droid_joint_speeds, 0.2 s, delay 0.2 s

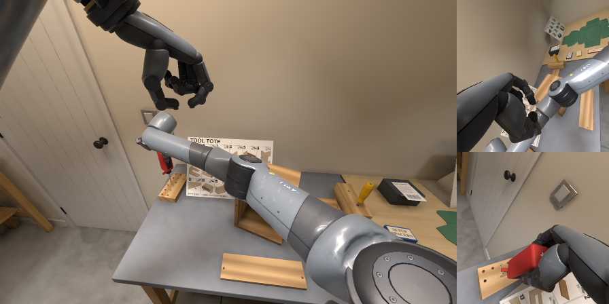R joints 75 20 -54 43 44 -63 39, 811 -100 242, 0 -3 -100, 100 -1 0, 37, tips 16 20 123, 26 73 124, 6 74 124, -14 43 57. L joints 92 25 -26 99 93 -100 15, 424 -116 581, 0 0 -100, -17 98 0, 5, tips 17 -32 107, 25 -61 109, 6 -44 74, -13 -40 66. Torso joints 792. Base. Head -29 34. Camera 129 -44 686, 73 -40 -56, -48 -88 0

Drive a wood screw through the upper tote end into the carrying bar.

[0.03, -0.10, -0.01, -0.13, 0.03, 0.02, -0.01, 0.77, 0.000, 0.000, 0.000, 0.000, 0.000, 0.000, 0.000, 0.000, 0.000, 0.000, 0.000, 0.000, 0.00, 0.00, 0.00, 0.00, 0.00, 0.00, 0.00, 0.95, 0.000, 0.000, 0.000, 0.000, 0.000, 0.000, 0.000, 0.000, 0.000, 0.000, 0.000, 0.000, 0.000, 0.000, 0.000, 0.00, 0.00, 0.00]
